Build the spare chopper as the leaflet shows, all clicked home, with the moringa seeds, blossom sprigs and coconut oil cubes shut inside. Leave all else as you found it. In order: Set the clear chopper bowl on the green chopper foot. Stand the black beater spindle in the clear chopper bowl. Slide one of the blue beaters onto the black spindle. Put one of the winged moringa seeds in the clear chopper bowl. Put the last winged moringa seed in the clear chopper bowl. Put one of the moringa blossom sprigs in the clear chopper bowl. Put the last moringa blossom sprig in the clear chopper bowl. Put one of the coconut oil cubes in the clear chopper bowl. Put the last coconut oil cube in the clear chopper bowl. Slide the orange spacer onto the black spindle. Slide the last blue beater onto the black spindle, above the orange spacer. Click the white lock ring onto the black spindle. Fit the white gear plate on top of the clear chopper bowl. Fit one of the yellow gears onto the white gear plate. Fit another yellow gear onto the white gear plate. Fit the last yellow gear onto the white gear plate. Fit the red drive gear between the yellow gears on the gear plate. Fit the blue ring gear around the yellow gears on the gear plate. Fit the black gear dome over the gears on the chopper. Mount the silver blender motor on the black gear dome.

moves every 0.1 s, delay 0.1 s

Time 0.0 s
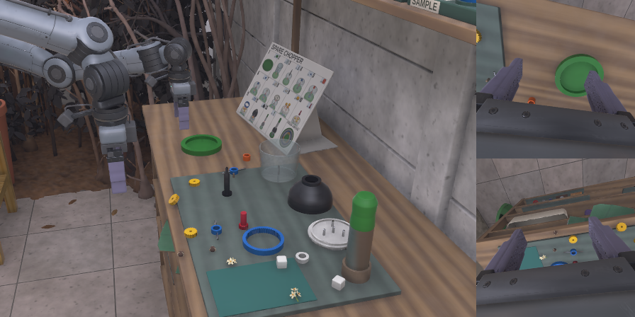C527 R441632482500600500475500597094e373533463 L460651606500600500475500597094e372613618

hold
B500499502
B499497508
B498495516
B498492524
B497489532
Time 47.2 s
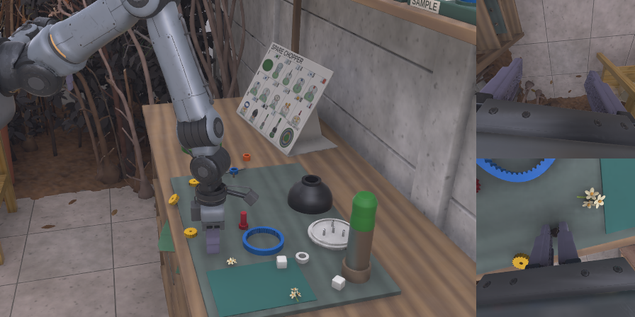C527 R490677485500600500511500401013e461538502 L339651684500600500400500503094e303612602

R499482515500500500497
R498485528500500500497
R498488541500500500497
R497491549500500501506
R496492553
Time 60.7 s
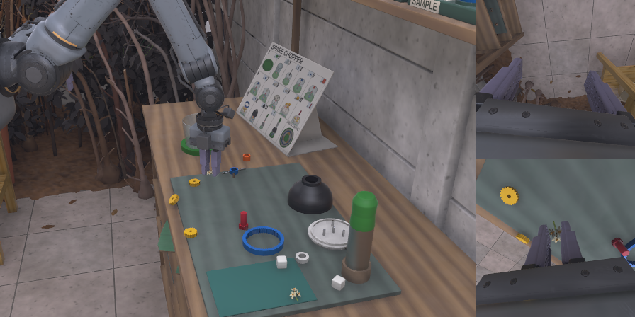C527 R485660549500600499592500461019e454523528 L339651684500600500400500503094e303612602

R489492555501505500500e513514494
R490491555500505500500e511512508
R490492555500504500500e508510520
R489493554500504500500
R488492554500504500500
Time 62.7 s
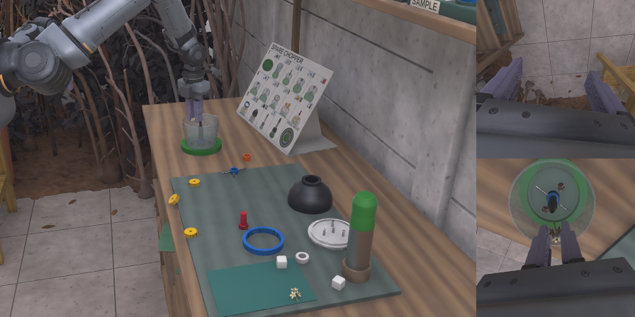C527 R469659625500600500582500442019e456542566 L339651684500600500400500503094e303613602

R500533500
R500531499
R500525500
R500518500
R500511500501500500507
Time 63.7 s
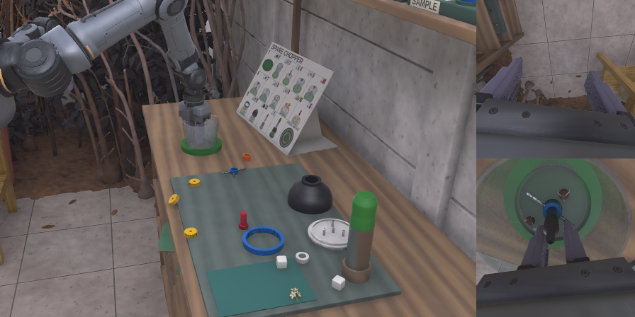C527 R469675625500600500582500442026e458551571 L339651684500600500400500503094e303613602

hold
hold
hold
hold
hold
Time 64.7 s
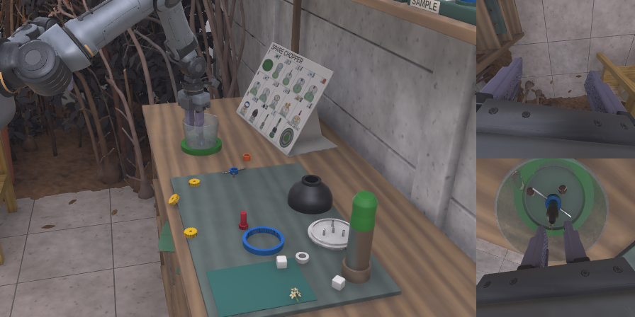C527 R469661625500600501582500442026e457543565 L339651684500600500400500503094e303613602

R504473488
R508485475499497500500
R514494462499494500500e506488471
R517500453500493500500e507489465
R518501449500493500500
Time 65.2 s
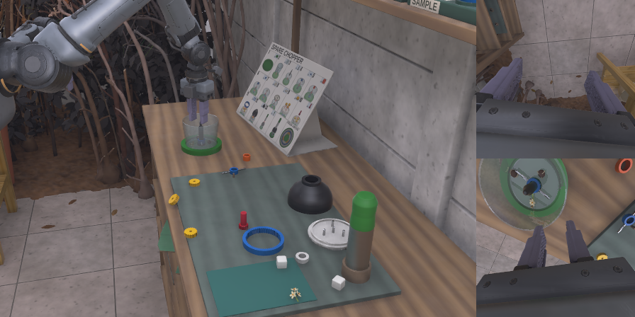C527 R475653609500600500586500449032e459535550 L339651684500600500400500503094e303613602

R518502448499493500500
R518502448499493500500
R518502448500493500500
R519501448500493500500e494488473
R519502448500493500500
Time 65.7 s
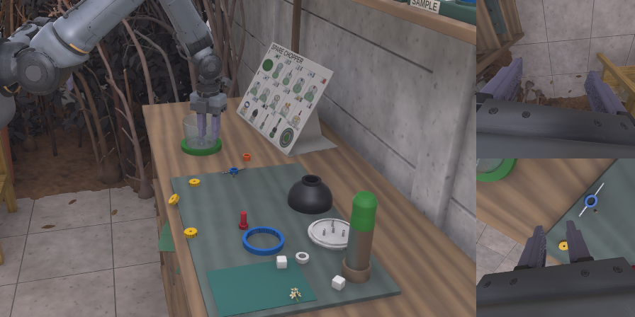C527 R485654580500600500592500461032e459530532 L339651684500600500400500503094e303613602

R519502449500493500500
R518502448499493500500
R518501448499493500500
R519502449500493500500
R519502448500492500500
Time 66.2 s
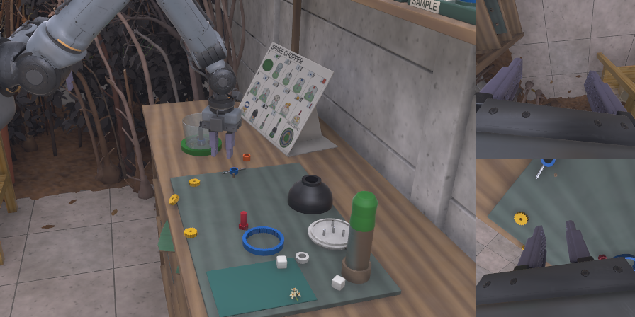C527 R495655552500600500597500474032e456526521 L339651684500600500400500503094e303613602

R518502448500492500500
R518502448500493500500
R519501448499493500500
R519501449499493500500
R519502449500493499500
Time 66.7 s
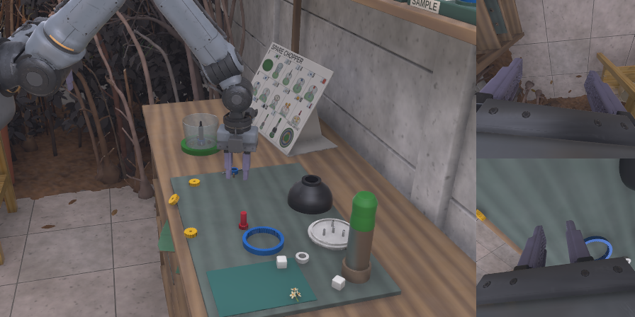C527 R506656523500600500599500488032e456526514 L339651684500600500400500503094e303613602

R518502448500493500500
R518502448500493500500
R518502449500493500500
R518502449500493500500
R519502449500493499500
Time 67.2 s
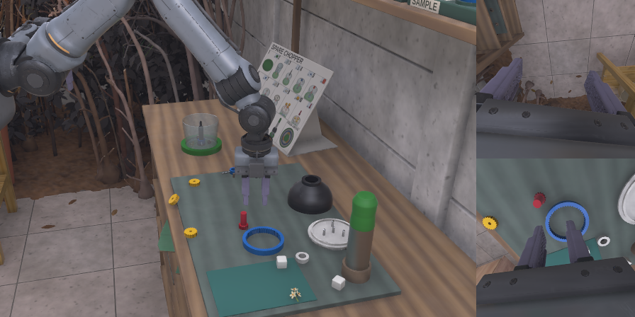C527 R515657497499600500600501501032e458531509 L339651684500600500400500503094e303613602

R519502448500493499500
R518501448499493500500
R518501448499493500500
R519502449500493499500
R518502450500493499500
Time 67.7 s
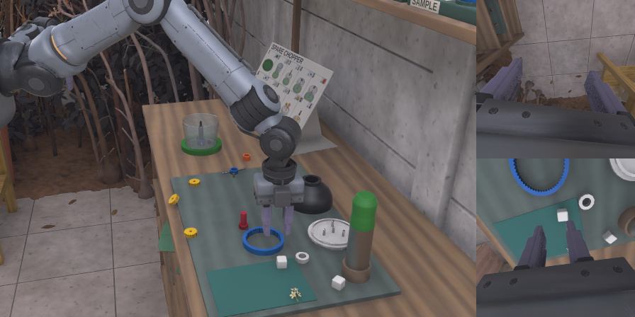C527 R527658466500600500599500516032e465545498 L339651684500600500400500503094e303613602

R517502452500493500500e503531472
R515505460500495500500e500531472
R511509470499496500500e500528479
R506513483
R502514493
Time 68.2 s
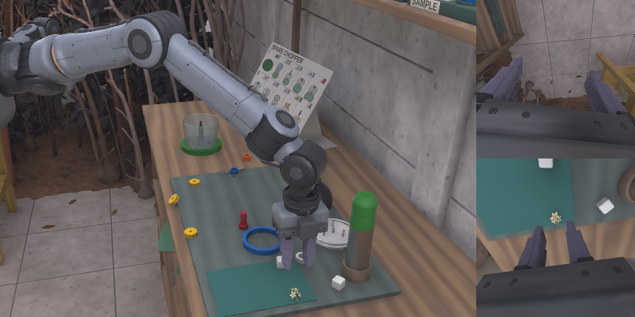C527 R533661447500600500597500525032e466561486 L339651684500600500400500503094e303612602

R500509498500500499500
R500503499
hold
hold
R500507500
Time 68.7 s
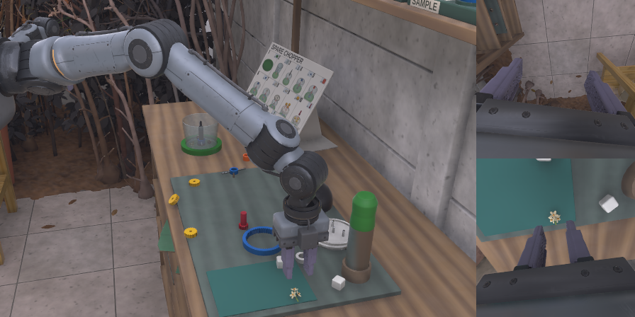C527 R533664446500600500597500525032e466563485 L339651684500600500400500503094e303612602

R499516500
R498524500
R499527499
R500522500
R500515501499500500497
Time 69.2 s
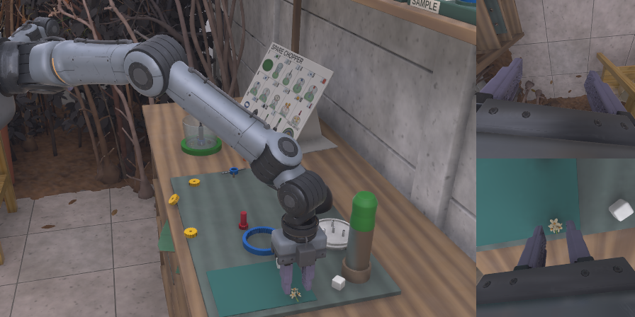C527 R533676446500600501597500525032e466572481 L339651684500600500400500503094e303612602

R500508500
R500503500500500500496
hold
R500500500500500500497
hold
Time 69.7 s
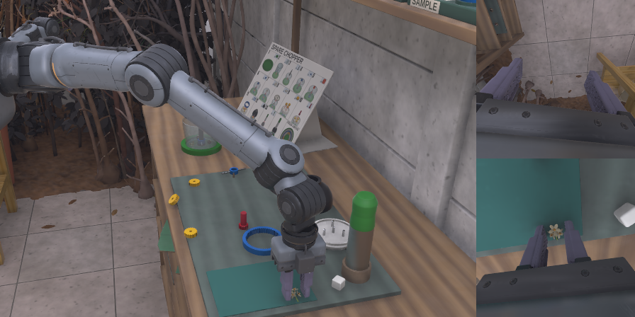C527 R533678446501600500597500525025e466575481 L339651684500600500400500503094e303612602

R500500500500500500497
hold
hold
R500500500500500500497
hold
hold
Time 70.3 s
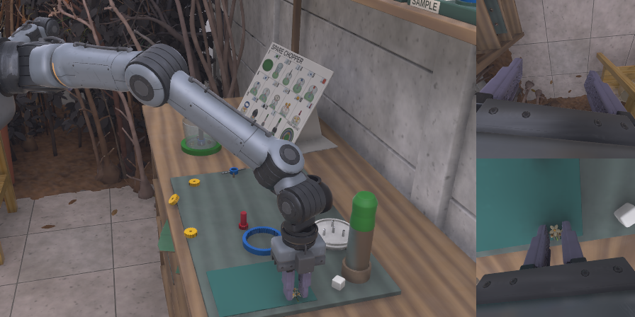C527 R533678446501600500597499525021e466575481 L339651684500600500400500503094e303612602

hold
R499490502
R498481505e496483498
R496478515500502500500
R492481528500504500500
R488485541500506501500
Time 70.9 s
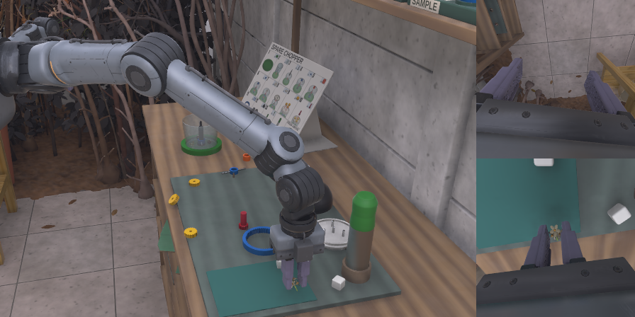C527 R531670451501600500597499523021e463563480 L339651684500600500400500503094e303612602

R486490549500506501500
R485493552500506500500e490477500
R485494552501507500500e490482498
R485494552501507500500e493486500
R485494552500507500500e496489502
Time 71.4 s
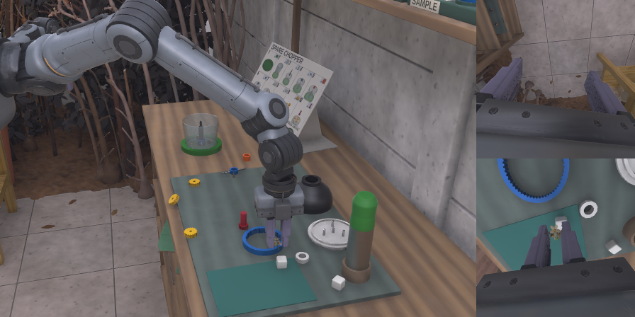C527 R524665478501600500599499511021e458551481 L339651684500600500400500503094e303613602

R485495552500507501500e498492503
R485494551501507501500
R485495552501507500500
R485495552500507500500
R485495552500506501500e506502507
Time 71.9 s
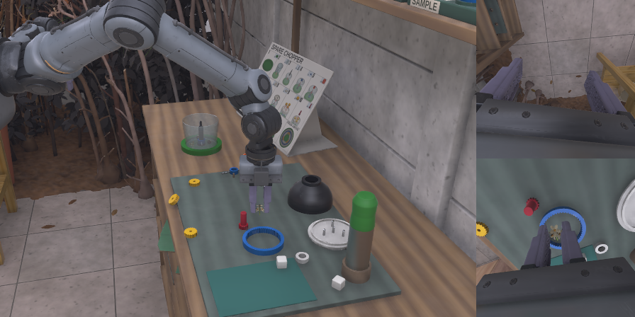C527 R516662504501600500600499499021e458547482 L339651684500600500400500503094e303612602

R485495551500506501500
R485496552501507500500
R485496552501507500500
R485495552500507500500
R485495552500507500500e514510518
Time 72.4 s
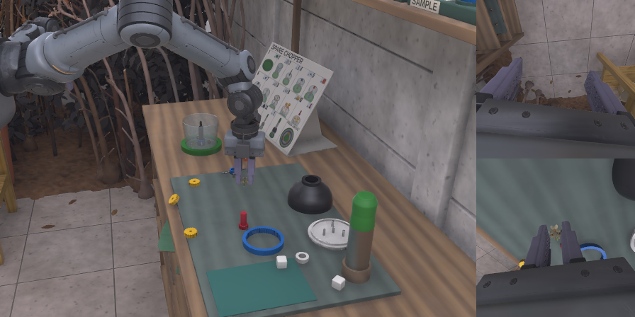C527 R507659533500600500599500486021e462549488 L339651684500600500400500503094e303612602

R485495552500507500500e515514519
R485495552500506500500e516515522
R486495552500506501500e517516526
R486495552500507501500e516517528
R485495552500507500500e514515532
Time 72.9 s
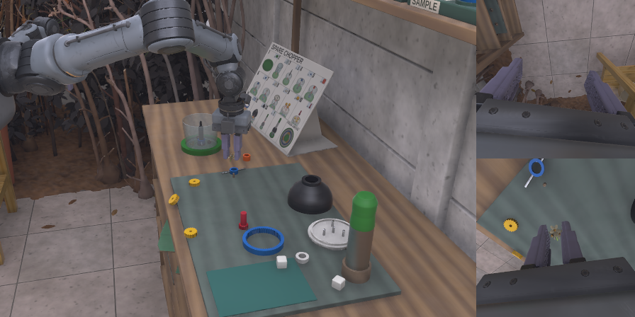C527 R498656564500600500596500472021e472558504 L339651684500600500400500503094e303612602

R485495551500507500500e512512537
R485495552500507500500e510510540
R486496550500506500500e508513540
R489497537500504500500e505513530
R493498524500503500500e504515517
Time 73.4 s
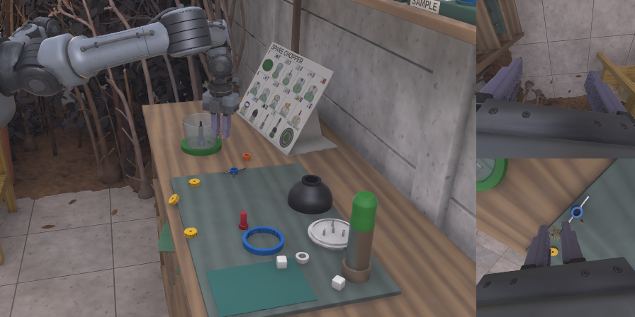C527 R491654590500600500592500461021e477564521 L339651684500600500400500503094e303612602

R495498519501502500500e504518512
R495498518501502500500e503517513
R495498517500502500500e501509515
R496498516500503500500e499500516
R496498519500503500500e497489518
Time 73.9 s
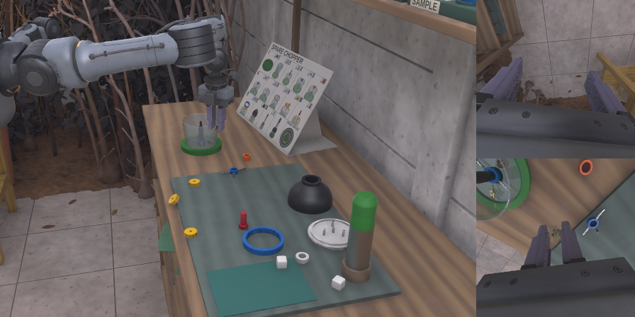C527 R487653602500600500590500456021e478571532 L339651684500600500400500503094e303613602

R494498522500503499500e493476524
R493498523500503500500e491473524
R493499523500502500500e489475525
R493499527500503500500e487478530
R490498539501505500500e483482540
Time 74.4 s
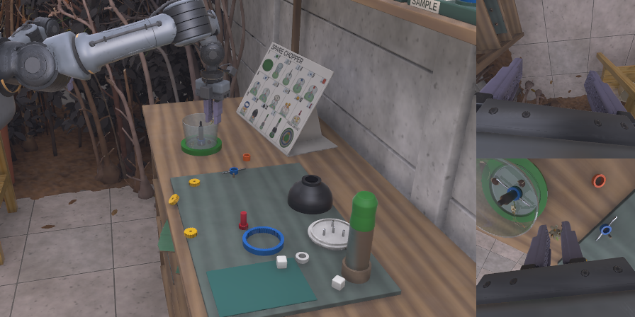C527 R484652612500600499587500451021e474560543 L339651684500600500400500503094e303613602

R487499546501506500500
R486502544500506500500
R489505534500505500500
R494508521
R498509510501501500500
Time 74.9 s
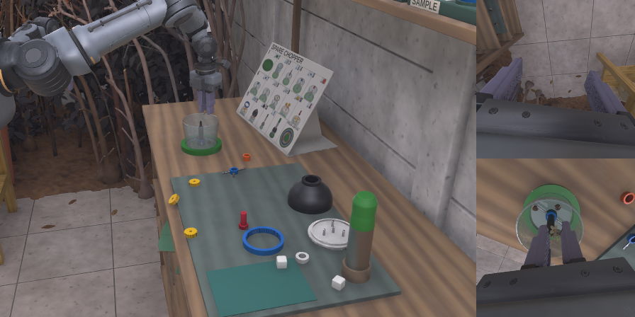C527 R477653634500600499582500443021e463555566 L339651684500600500400500502094e303613602

R499505504
hold
hold
hold
hold
R500509500
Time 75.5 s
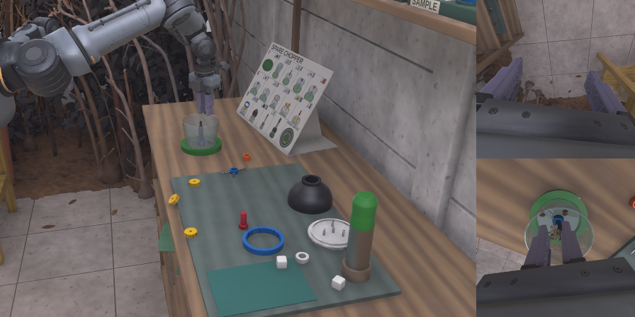C527 R477655637500600500582500442021e462556568 L339651684500600500400500503094e303613602

R500519500
R500528499
R501533499
R501531500
R500525500
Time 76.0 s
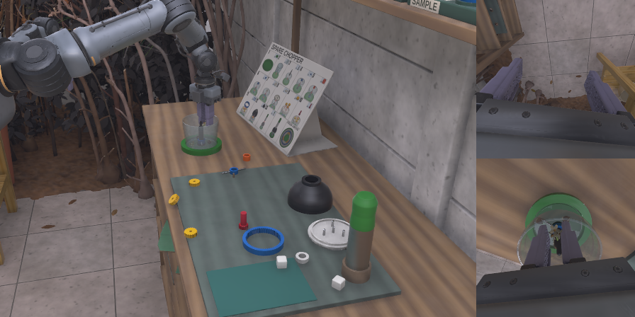C527 R477666637500600500582500442021e463561571 L339651684500600500400500503094e303613602

R500517501
R500511500500500500506
R500505500
hold
hold
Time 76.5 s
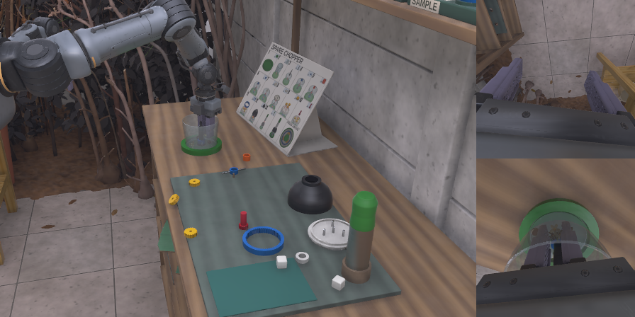C527 R477675637500600500582500442021e462565573 L339651684500600500400500503094e303612602

hold
hold
hold
hold
R500489500
